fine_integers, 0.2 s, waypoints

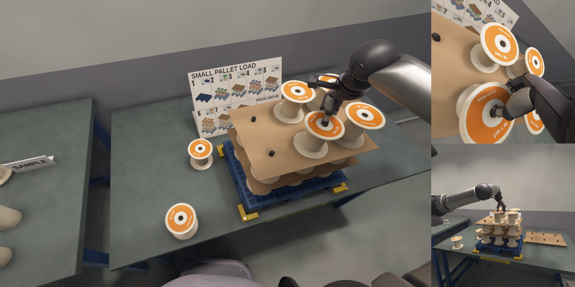R 498 -263 352, -33 4 -94, 90 -29 -33, 20, tips 13 17 105, 17 52 105, 3 47 105, -10 45 102. Base. Camera 122 3 756, 57 4 -82, 7 -100 0
49758,-26271,35175,-23218,-17129,3524,2034,1262,1696,10460,1726,5245,10521,279,4735,10491,-1003,4531,10181,0,0,0

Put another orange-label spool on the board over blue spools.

50112,-26509,35201,-23161,-17157,3322,2527,1258,1444,10407,1725,5592,10521,280,5146,10487,-1002,4882,10180,-19,-46,2
